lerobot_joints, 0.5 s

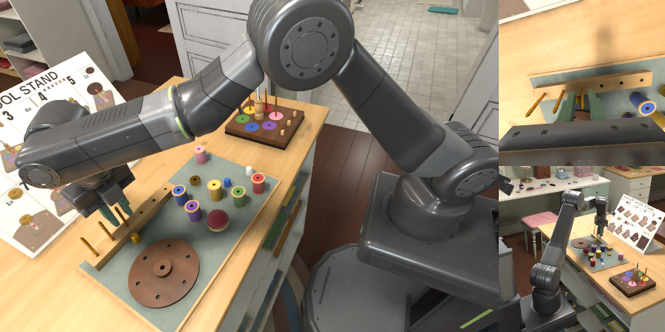R joints -35 57 46 0 78 45, 641 320 72, 0 0 -100, -18 -98 0, 22. Torso joints 417. Base. Camera 226 498 541, 34 -62 -71, -90 -42 -6
{"j1.pos": -34.7, "j2.pos": 57.1, "j3.pos": 45.6, "j4.pos": 0.0, "j5.pos": 78.0, "j6.pos": 44.8, "grip.pos": 20, "t1.pos": 417.5, "forward.pos": 0.0, "left.pos": 0.0, "turn_left.pos": 0.0}

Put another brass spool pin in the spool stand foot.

{"j1.pos": -34.6, "j2.pos": 57.1, "j3.pos": 45.7, "j4.pos": 0.0, "j5.pos": 77.8, "j6.pos": 44.7, "grip.pos": 0, "t1.pos": 417.4, "forward.pos": -0.1, "left.pos": 0.0, "turn_left.pos": 0.0}
